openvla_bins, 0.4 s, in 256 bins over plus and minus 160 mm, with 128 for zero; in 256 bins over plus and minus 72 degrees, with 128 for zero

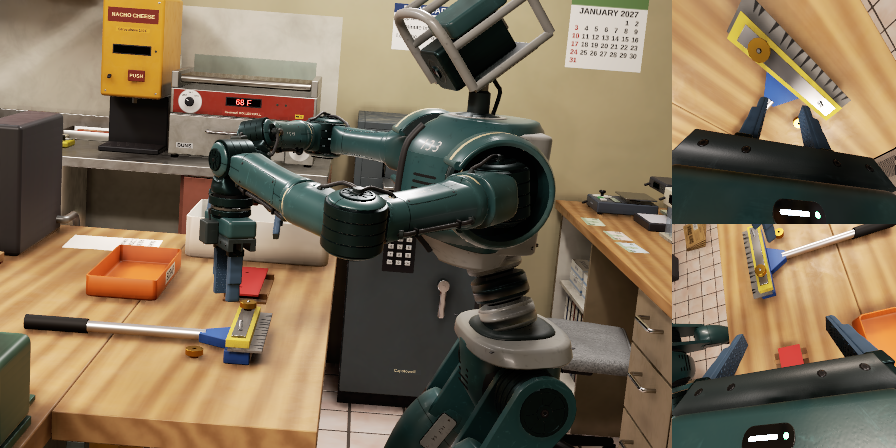R -168 8 1968, -9 85 -52, -100 -8 4, 110. L -174 104 1727, -7 98 18, 44 19 -88, 44. Base. Camera 518, 7 -98 -18

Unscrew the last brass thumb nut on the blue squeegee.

128 128 128 128 128 128 255 144 123 160 122 205 143 102 128 128 128
